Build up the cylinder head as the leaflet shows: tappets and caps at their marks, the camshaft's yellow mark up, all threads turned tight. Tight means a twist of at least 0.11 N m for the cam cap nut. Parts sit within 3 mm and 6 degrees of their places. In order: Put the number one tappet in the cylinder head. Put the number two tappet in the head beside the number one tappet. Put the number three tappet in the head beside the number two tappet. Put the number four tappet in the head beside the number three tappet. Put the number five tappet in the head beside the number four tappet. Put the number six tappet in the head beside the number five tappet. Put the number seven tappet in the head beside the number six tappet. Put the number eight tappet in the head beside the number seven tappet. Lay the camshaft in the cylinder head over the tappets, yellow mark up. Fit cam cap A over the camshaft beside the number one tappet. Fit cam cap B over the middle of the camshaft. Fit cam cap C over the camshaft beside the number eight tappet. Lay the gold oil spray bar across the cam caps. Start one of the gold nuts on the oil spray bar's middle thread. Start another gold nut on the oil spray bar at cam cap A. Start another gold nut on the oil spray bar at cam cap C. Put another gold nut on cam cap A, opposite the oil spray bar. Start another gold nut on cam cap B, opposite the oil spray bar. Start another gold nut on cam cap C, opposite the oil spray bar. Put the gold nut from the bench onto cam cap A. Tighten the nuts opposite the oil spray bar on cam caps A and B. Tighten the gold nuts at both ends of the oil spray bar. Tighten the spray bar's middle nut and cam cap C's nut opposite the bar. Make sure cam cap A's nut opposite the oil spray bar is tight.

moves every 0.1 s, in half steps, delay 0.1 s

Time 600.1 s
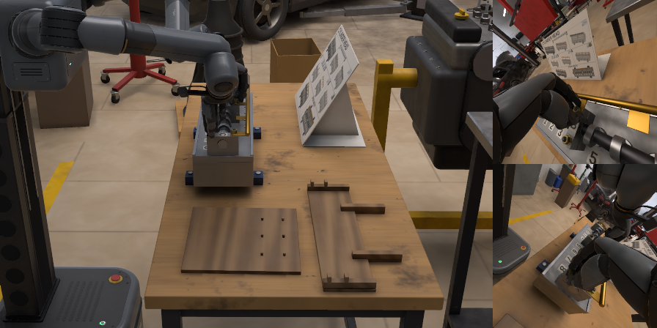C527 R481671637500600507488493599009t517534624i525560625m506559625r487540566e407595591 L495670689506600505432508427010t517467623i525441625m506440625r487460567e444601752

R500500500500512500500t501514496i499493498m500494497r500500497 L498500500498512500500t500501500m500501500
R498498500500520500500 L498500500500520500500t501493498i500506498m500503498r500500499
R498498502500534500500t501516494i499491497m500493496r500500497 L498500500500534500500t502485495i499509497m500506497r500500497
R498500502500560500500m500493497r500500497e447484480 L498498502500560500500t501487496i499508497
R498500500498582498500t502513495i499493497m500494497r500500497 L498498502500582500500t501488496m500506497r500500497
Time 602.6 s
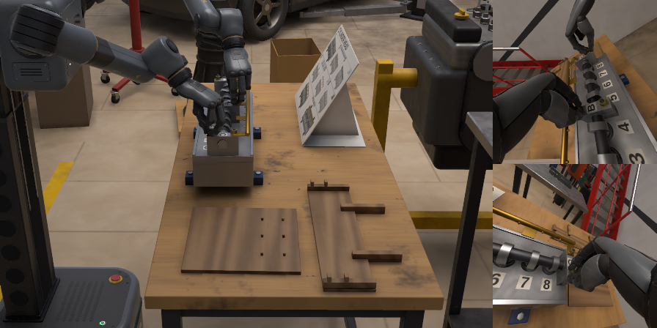C527 R480671638508600496587491451004t516537623i524557624m506557624r486543556e398594588 L495670690503600493482507598005t517464623i524443625m506443624r486458556e440600787

R504500501500570502500t504513496i500494498 L503498504500570502500
R504500499498580500500t506512496i500495498m500495497 L504498501500580500500t500491497e524556440
R504500499500590500500t508511497i500496499m500496498 L504498501500590500500
R504500499500594500500t507510497i500497499m500497498e573496558 L506498501502594500500t500492498
R504500499500584500500 L506498499502584502500t500493498
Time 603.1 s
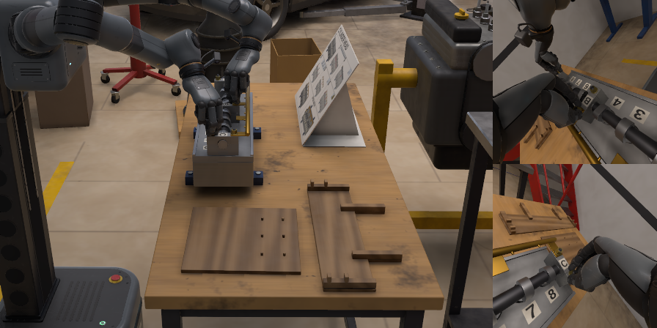C527 R481671638504600494529493404004t518536623i524557624m506557624r486543556e418592600 L495670691497600493555508583004t517464623i524443625m506442625r486458556e446615768

R502498500498570500500t502508498 L504498499502570500500
R502498500500552502500t501510497i500496499m500496498 L502498500502552500500t499494498i500506498m500506497
R502498500500528502500t501511496i500495498m500495497 L500498500502526500500t499495498
Rm500494497 L500498500502508500500m500505497
hold
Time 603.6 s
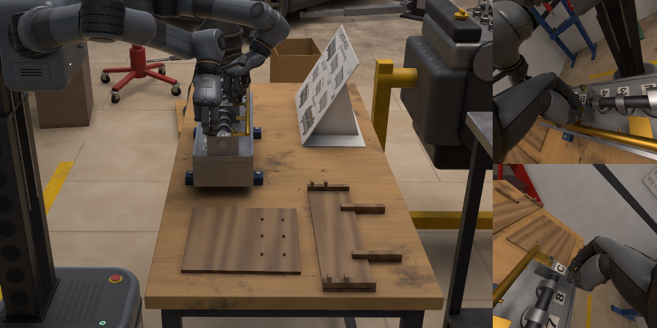C527 R481671638501600493490493401004t518537623i524557624m506558624r486543556e425593607 L495670690495600494582508556005t517464623i524443625m506443624r486458556e445616747

Rt501508498i500496499m500495498 Lt500493498m500506497
R500498498t501509498m500494498 Lt500491497i499508497m500507497
R500498500t501508498m500495498 Li499507497m500506497
R500498500500498500500t501504499i500499499m500498499 L500498502502496500500t500497499i500503499m500503499
R500498500500496500500t500500499i500500499m500501500 L500496502502494500500t500501500i500499500m500499500
R500496500500494500500t500499500i500501500m500502500 L500494502502494500500t500501500i500498500
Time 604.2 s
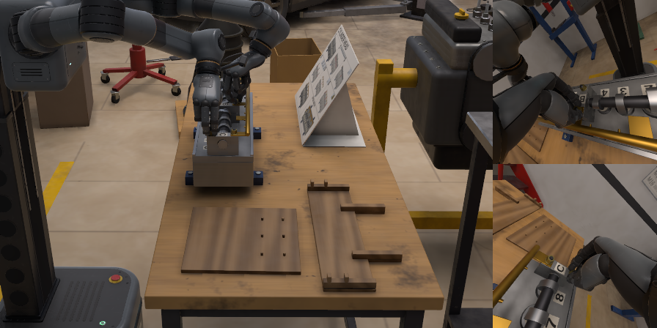C527 R481671638501600493492493401006t518535623i524557624m506558625r486543556e425593606 L495670690495600494581507558006t517465623i524442625m506442625r486458556e445616748

R500494500500492500500t500499500i500502500m500503500 L500494500502492502500t500502500i500498500m500498500
R500494500500484500500t500498499i500503500m500503499 L500494500502486500500t500503500i500498500m500498500
R498496500500476500500t500496499i500505500m500505499r500500501 L500496500500476500500t500505500i500496500m500495500r500500501
R496498501500450500500t500495500i500505500r500499505e470488475 L498498502500454500500i501494500m500495500r500501505
R498500500500420500500m500503501 L496500503500428500500
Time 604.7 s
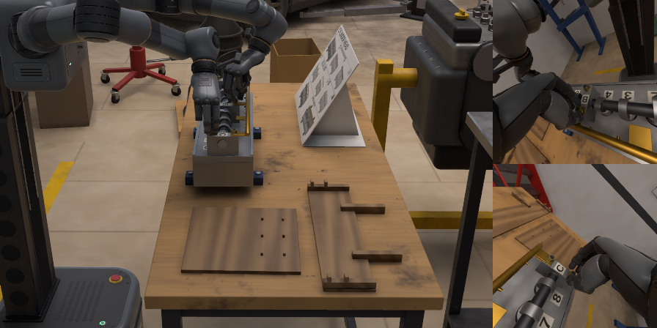C527 R481670638502600493515492401016t518531623i525563624m506564624r487542557e421592603 L496669690496600495567507574016t517469623i525437625m506437625r487458558e446616760

R496500501500402500500t499498501r500499505 L495500503498416500500t500502501i500498500r500501505e487482625
R494500499500394500500i500501500r500499505 L492498502498410500500r500501505
R493500497500390500500r500499505 L494498499498414500500r500501505
R495502497502388500500r500499504 L495500497498422500500e477446558
R497500496502392500500 L499500496500432498500r500500502
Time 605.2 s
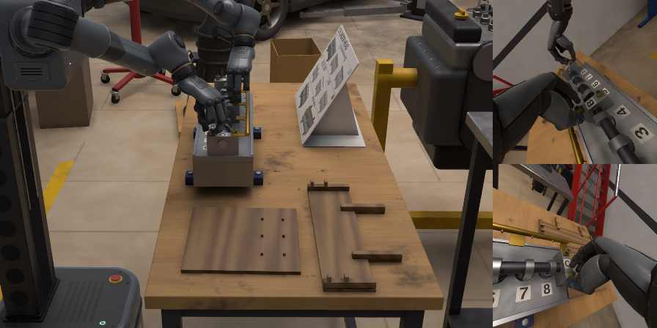C527 R481670638507600496591492459019t517529624i525565624m506565625r487541566e396593587 L495669691501600493495507600020t517472624i525434625m506435625r487460566e441606786

R497500496502400500500 L500500498500442498500
R499500496502412500500 L498500500498452500500e484434501
R499500496502426500500 L498500502498458500500
R502498498502438500500 L500500500500462500500
R502500498500448500500 L500500498500464500500
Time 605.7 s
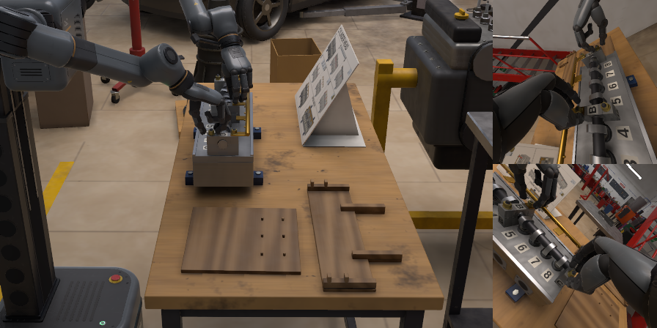C527 R480670638507600502594493534019t517529624i525565624m506565625r487540566e382594583 L495669690504600494452507587020t517472624i525434625m506435625r487460566e437590786

R502500498500454500500 L500500498498462500500
R502500498500458500500 L500500500498454500500
R500498500500460500500 L500502500500438500500
R500500500500460500500 L500500498500418500500e514522481
R500500498498456500500e529486510 L499498494500404498500
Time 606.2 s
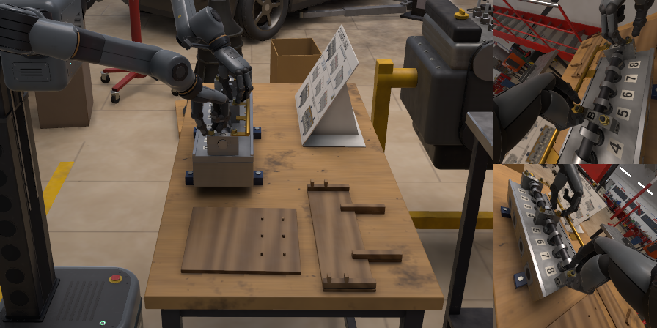C527 R481670637506600504573492568019t517529624i525565624m506565625r487540566e385593584 L494669690506600496414507551020t517472624i525434625m506435625r487460566e439594785

R500500498498452500500 L501498494500396498500
R500500498500442502500 L503498493500392500500e524506407
R500502500500430502500 L504500497500390500500
R502502502500416500500 L504502497502388500500e513516387
R502504500500402502500 L502504498502388500500
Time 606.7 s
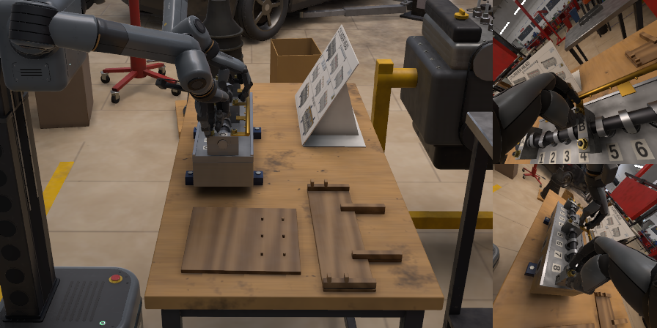C527 R481670637503600506521494597019t517529624i525565624m506565625r487540566e398592588 L495669689507600502411507454020t517472624i525434625m506435625r487460566e444597762

R502502500500416502500 L498502498502414502500
R502502502500458502500 L496502499500458502500
R498500502
hold
R496498501500500500500
